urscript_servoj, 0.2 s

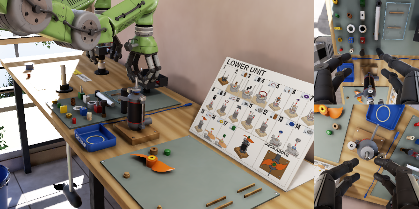R joints -25 39 16 50 131 134 43, 599 42 194, -1 0 -100, -38 92 0, 30, tips 18 -23 146, 18 24 147, -18 23 146, -18 -23 147. L joints 5 2 63 49 119 149 -66, 549 240 224, 0 0 -100, 100 0 0, 65, tips 19 41 146, 18 -41 147, -18 -41 147, -18 41 147. Torso joints 817. Base. Camera 20 -906 555, 52 77 -38, 84 -55 4
servoj([-0.4312, 0.6865, 0.2756, 0.8805, 2.2789, 2.3376, 0.7424]) # right
rq_move(193) # right
set_thumb([0.018, -0.023, 0.146]) # right
set_index([0.018, 0.024, 0.147]) # right
set_middle([-0.018, 0.023, 0.146]) # right
set_ring([-0.018, -0.023, 0.147]) # right
servoj([0.0895, 0.0281, 1.0965, 0.8564, 2.0786, 2.6006, -1.1522]) # left
rq_move(123) # left
set_thumb([0.019, 0.041, 0.146]) # left
set_index([0.018, -0.041, 0.147]) # left
set_middle([-0.018, -0.041, 0.147]) # left
set_ring([-0.018, 0.041, 0.147]) # left
set_torso([0.817])
set_base([0.000, 0.000, 0.0000])

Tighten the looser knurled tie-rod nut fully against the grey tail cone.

servoj([-0.4521, 0.6611, 0.3202, 0.8544, 2.2947, 2.3187, 0.3888]) # right
set_thumb([0.018, -0.022, 0.146]) # right
set_index([0.018, 0.023, 0.147]) # right
set_middle([-0.018, 0.022, 0.146]) # right
set_ring([-0.018, -0.023, 0.146]) # right
set_middle([-0.018, -0.042, 0.147]) # left
set_base([0.000, 0.000, 0.0001])
